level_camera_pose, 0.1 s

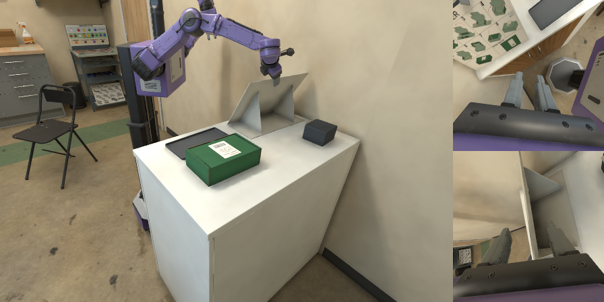R 223 273 1113, 25 69 68, 52 50 -70, 64. L -73 133 1360, 22 90 -39, -97 24 2, 24. Base. Camera 1442, 2 52 85, 100 -4 0
R556568528525569568552550430064 L482533590522590461403524502024 B500500500

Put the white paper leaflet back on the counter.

R546560526524569568552550431064
